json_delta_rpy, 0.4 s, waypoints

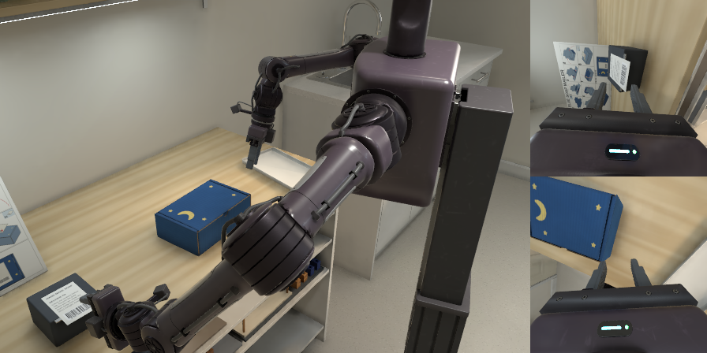R 473 -243 152, 15 22 -96, 13 -97 -21, 44. L 551 416 120, 85 -32 -43, -40 15 -90, 44. Base. Camera -35 983 850, 31 -81 -49, -93 -36 1

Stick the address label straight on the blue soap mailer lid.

{"right": {"position": {"x": 0.3, "y": -0.1, "z": -0.3}, "rotation": {"roll": 0.1, "pitch": 0.0, "yaw": 0.0}}, "left": {"position": {"x": 42.1, "y": -17.9, "z": -28.4}, "rotation": {"roll": 0.0, "pitch": 0.0, "yaw": -0.5}}, "base": {"forward": -0.1, "left": 0.0, "turn_left": 0.0}}
